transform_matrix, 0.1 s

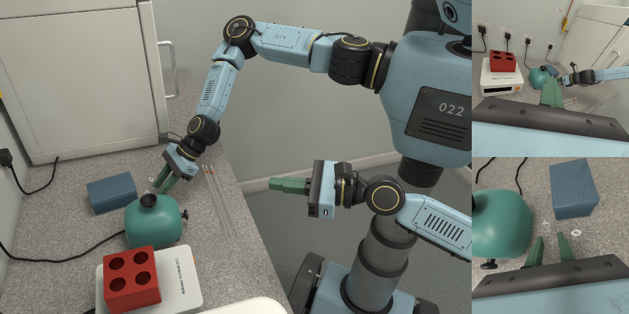R 349 -624 41, 61 -37 -70, -51 -86 1, 28. L 377 -271 245, 22 -97 -13, -96 -24 14, 0. Camera 891 -82 770, -67 -37 -64, -48 88 0
right matrix: 0.610 -0.505 0.610 0.349 -0.349 -0.863 -0.365 -0.624 0.711 0.010 -0.703 0.041; gripper: 0.028
left matrix: 0.166 -0.962 0.218 0.377 -0.095 -0.236 -0.967 -0.271 0.982 0.140 -0.130 0.245; gripper: 0.000

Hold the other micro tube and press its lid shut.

right matrix: 0.607 -0.505 0.614 0.359 -0.352 -0.863 -0.362 -0.629 0.713 0.004 -0.702 0.030
